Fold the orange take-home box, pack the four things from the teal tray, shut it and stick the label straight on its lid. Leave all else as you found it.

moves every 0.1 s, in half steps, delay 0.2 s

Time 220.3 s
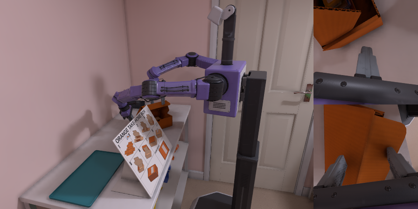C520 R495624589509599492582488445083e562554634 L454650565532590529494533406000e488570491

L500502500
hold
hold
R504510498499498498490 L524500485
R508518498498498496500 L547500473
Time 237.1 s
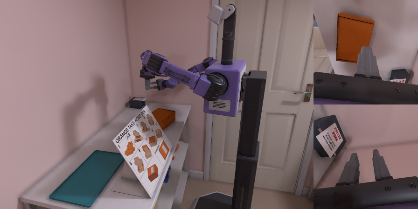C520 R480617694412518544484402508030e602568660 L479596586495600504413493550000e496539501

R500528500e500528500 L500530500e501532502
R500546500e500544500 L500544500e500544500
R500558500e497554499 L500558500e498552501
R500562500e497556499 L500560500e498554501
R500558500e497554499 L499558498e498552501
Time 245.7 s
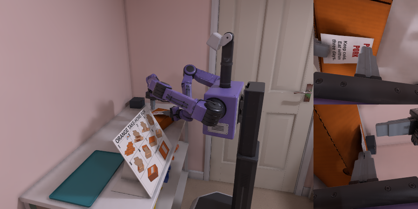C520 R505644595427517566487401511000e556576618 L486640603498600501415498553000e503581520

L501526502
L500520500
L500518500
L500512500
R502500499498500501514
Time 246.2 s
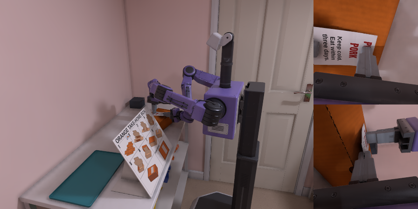C520 R506646595427517566487401511000e555577617 L488649606498600501415497553000e504585524

R502500499498500501509
hold
hold
hold
R502502499
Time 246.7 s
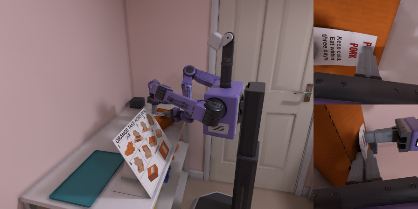C520 R506646595427517566487401511008e555577617 L488649606497600502415497553000e504585523

R507502496
R520502487
R533502478
R548500470
R549500469
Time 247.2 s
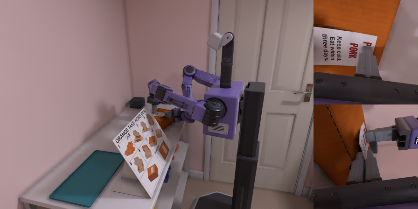C520 R509646593427517566487401511008e554576616 L488649606497600502415497553000e504585523

R538514478
R520528487500502500500
R504534498
R493530504
R489518508
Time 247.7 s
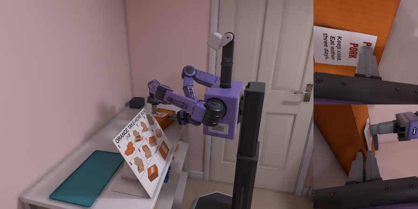C520 R517649588427517566487401511008e552575606 L488649606497600502415497553000e504585523

R487508509
R490502507
hold
hold
hold
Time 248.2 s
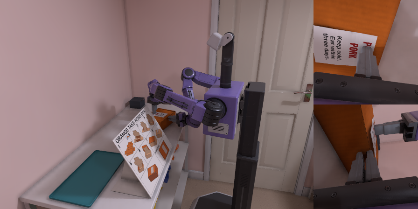C520 R515652589427517566487401511008e551578606 L488649606497600502415497553000e504585523

L505510497
L512512493
L527512483
L541512474
L551514468e484488470
L553514467e485490472
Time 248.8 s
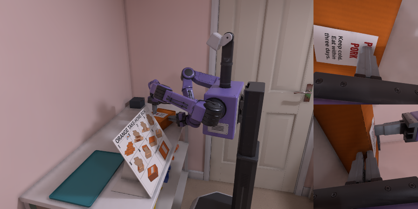C520 R515652589427517566487401511008e551578606 L488649606497600502415496553000e503584522

L556514466
L557516463
L555514467
L549514469
L541514474
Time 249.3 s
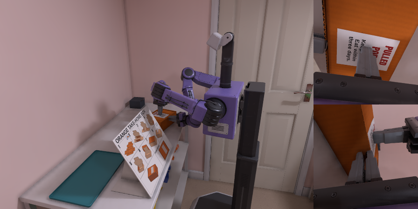C520 R516652589427517566487401511008e550578606 L500649599496600503415495553000e500579515

L532514479
hold
L513514491
hold
hold
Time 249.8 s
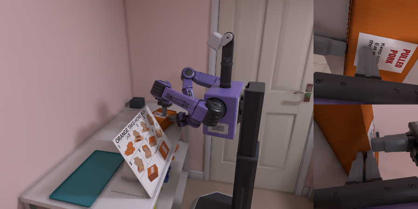C520 R516652589427517566487401511008e550578606 L507650594496600503415495553000e500576512

hold
R522490495500500500540 L503482494496502497540e500498496
R546478489500500500540 L493450490496502497540e501486488
R559460496500500500540 L464420487499500498540e499476476
R550448510500500500518e524442494 L441412482500500500529e498474470
R530460514e522452499 L423418478
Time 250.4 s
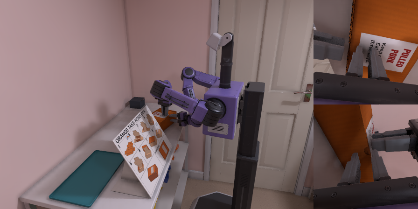C520 R519650588427517566487401512041e551576604 L507647593497600501415497553031e500575511

R512482510e512476498 L415424477
Re503496496 L423434478
L436446482
L462466488
hold
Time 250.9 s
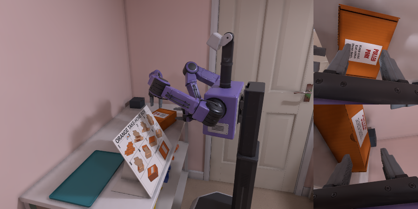C520 R526643590427517566487402512059e555568604 L490628589497600502416497553060e499570504

hold
hold
hold
L500498500
R502492499e499494498 L500492500e501492502
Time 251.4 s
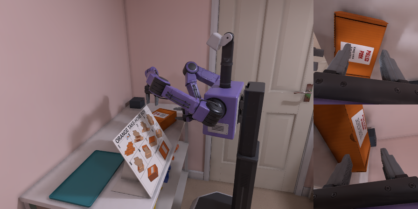C520 R526643590427517566487401512059e555568604 L486623587497600501416497553060e499569503

R500478500e499480498 L500478500e500478500
R500460500e500462500 L500462500e500462500
R500448500e502450504 L502448499e501452502
R502440499e505444504 L502440499e503446501
R501442502e504444503 L500440500e503446501
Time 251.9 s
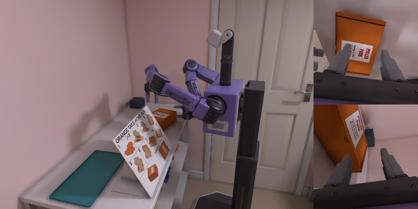C520 R526638590427517566487401512059e555564604 L485618587497600501416497553060e499565503

R501446502e503446501 L500444500e501448502
R500452500e499452498 L500452500e501452502
R500454500e499454498 L500454500e500454500
R500454500e499454498 L500454500e500452500
R500454500e499454498 L500454500e500452500
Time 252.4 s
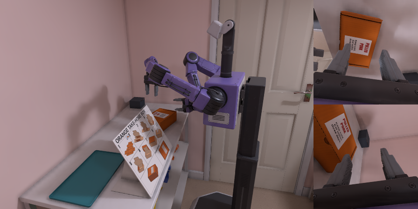C520 R526625590427517566487401512059e556551604 L485605587497600501415497553060e499553503

R502458499e495458496 L502458499e498454501
R500468500e492468493 L502470499e496462500
R500484500e494482494
Re498496496
hold
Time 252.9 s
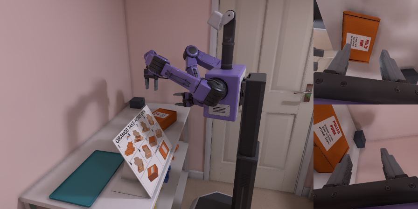C520 R526616590427517566487401512059e555541604 L486596587497600501416497553060e499542503

hold
hold
hold
L500498500
hold
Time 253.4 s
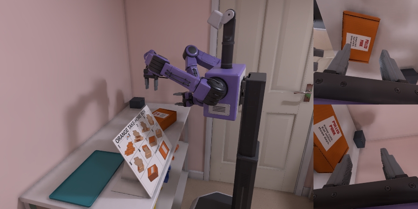C520 R526616590427517566487401512059e554540604 L486596587497600501415497553060e499542503

hold
hold
hold
hold
hold
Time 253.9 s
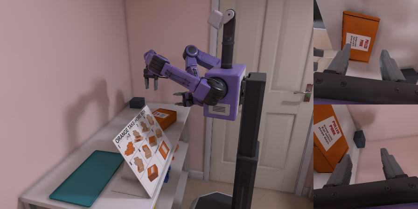C520 R526616590427517566487401512059e555540604 L485596587497600501416497553060e499542503

hold
hold
hold
hold
hold
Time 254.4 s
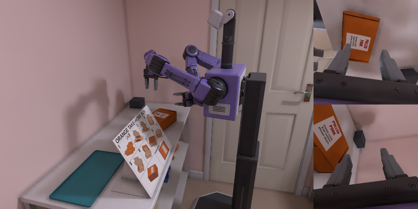C520 R526616590427517566487401512059e555540604 L486596587497600501416497553060e499542503

done
